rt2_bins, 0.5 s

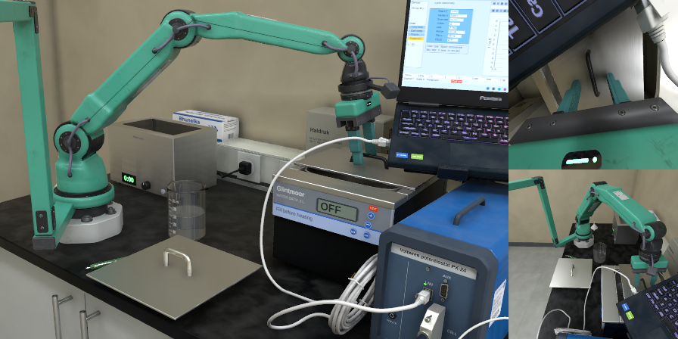R 601 -174 220, 20 -6 -98, -71 -70 -10, 48. Camera 222 -1179 493, 14 95 -28, 99 -14 3

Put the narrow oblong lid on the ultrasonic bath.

0 128 128 128 128 128 128 254
